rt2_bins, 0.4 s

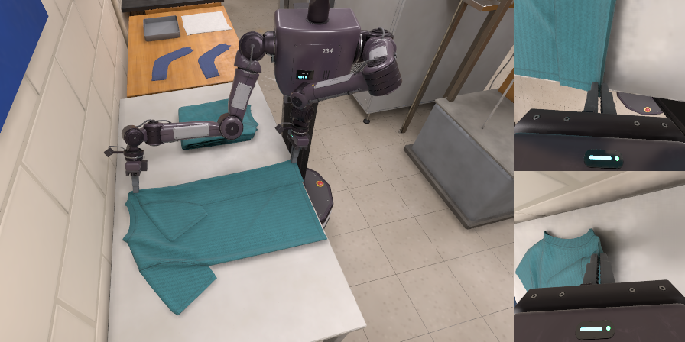R 437 -677 47, 50 -8 -86, -85 -23 -47, 3. L 285 -65 46, 27 -11 -96, -94 -24 -24, 4. Base. Camera 1146 -210 987, -65 0 -76, 0 100 -1

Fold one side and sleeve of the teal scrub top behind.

0 126 127 125 129 129 128 246 126 127 125 128 128 128 244 128 128 128
